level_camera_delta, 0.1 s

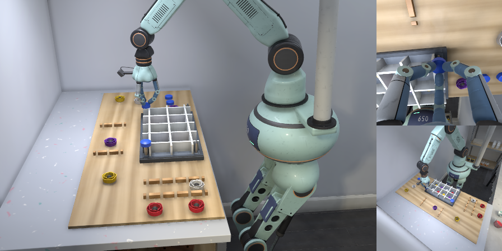R -167 593 1392, 0 100 0, 49 0 87, 16, tips 0 -16 146, 14 8 145, -14 8 145. Base. Camera 685, 0 45 89, 100 0 0

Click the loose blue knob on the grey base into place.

R499516500500500499485t500508497i491495497m509495497 B500500500
